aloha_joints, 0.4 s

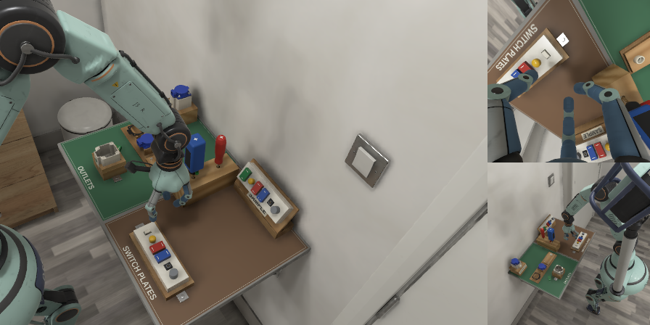R joints 1 20 120 -1 32 -28, 400 -12 921, 0 -1 -100, 89 46 0, 48, tips 0 -61 146, 15 9 146, -15 8 147. Torso joints 285. Base. Camera 164 -578 1776, 42 53 -74, 86 -49 14
[0.024, 0.355, 2.098, -0.009, 0.560, -0.495, 0.33, 0.000, -0.061, 0.146, 0.015, 0.009, 0.146, -0.015, 0.008, 0.147, 0.285, 0.000, 0.000, 0.000]

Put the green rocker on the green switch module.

[-0.205, 0.364, 2.075, -0.049, 0.585, -0.784, 0.33, 0.000, -0.061, 0.146, 0.016, 0.009, 0.146, -0.015, 0.008, 0.147, 0.285, 0.000, 0.000, 0.000]
